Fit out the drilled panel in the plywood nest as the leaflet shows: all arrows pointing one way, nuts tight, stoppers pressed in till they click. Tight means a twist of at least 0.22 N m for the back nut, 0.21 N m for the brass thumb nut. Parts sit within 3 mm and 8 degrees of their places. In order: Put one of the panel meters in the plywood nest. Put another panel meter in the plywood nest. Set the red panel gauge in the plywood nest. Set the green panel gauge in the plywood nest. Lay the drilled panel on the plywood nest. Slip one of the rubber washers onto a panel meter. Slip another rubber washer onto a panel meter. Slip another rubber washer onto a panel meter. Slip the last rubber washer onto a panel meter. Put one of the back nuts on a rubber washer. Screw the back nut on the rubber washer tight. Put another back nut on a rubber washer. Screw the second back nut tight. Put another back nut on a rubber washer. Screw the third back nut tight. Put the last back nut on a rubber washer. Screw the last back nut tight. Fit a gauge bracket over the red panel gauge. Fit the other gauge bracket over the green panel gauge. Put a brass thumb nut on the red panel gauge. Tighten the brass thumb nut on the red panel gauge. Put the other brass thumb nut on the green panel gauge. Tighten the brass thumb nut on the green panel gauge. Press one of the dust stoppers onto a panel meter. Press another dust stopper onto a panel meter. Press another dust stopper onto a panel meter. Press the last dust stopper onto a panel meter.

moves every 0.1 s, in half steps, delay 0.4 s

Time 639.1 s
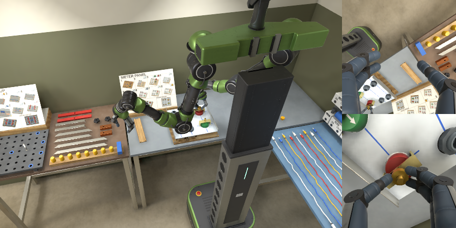C542 R550827623500600500410500543019t500481644i512518646m488517645e598742578 L429761508500600500412500547064t500541645i512460646m488460646e512757512

Rm500489496
Rt500510496i500491497m500493497
R503498499500498500500t500502499i500498499m500498499
R503498499500496500500t500499500i500501500m500501500
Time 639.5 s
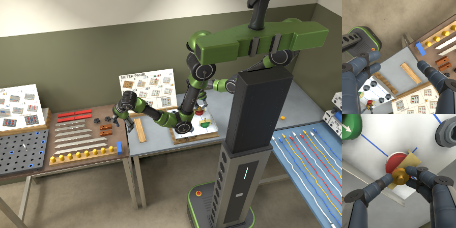C542 R550827623500600500414500551019t500481644i512519646m488518646e598741579 L429761508500600500412500547064t500541645i512460646m488460646e512757512

Rt500498500i500502500m500502500
R503496499500484500500t500497500i500503500m500503500
R503494499500446500500t500495500i500505500m500506500
R501494498500406500500t500495500i500505500
R501494498500376500500t500496501m500505501
R504496498500362500500t500497501
